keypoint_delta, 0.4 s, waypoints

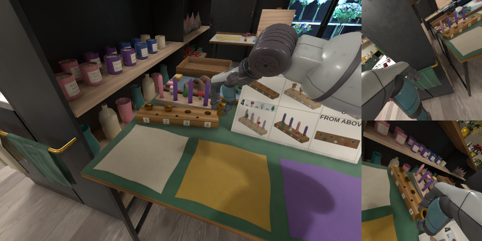R 142 307 481, 5 100 8, -43 -4 90, 20, tips 21 37 152, 30 75 154, 5 79 154. L -582 292 186, 0 100 0, -7 0 -100, 119, tips 21 13 152, 30 -130 154, 6 -130 154. Base. Head 4 37. Camera 447, 0 60 80, 100 0 0

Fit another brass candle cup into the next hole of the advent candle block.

R425512552503497532510497501t500513497i500493498m501493497 L500500500500501499500501499 B500500500 E500500
